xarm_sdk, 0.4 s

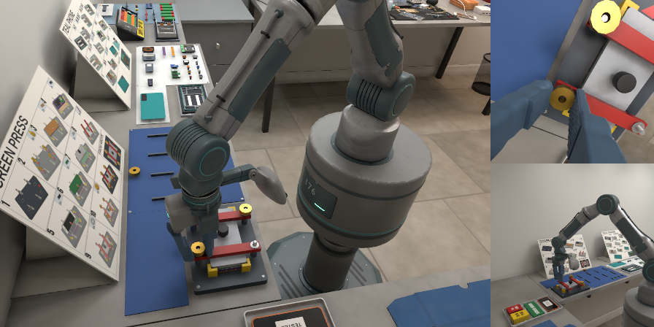R 570 128 60, -4 0 -100, -99 10 4, 25. Base. Camera 754 540 657, -41 -65 -64, -87 49 6
arm.set_servo_cartesian([569.6, 128.1, 60.2, 177.7, -0.1, -95.9])
arm.set_gripper_position(234)
base.move(0.0, 0.0, 0.0)

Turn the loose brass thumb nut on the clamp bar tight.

arm.set_servo_cartesian([579.6, 135.2, 60.8, 177.5, 0.5, -152.7])
arm.set_gripper_position(160)
base.move(-0.1, 0.2, 0.0)
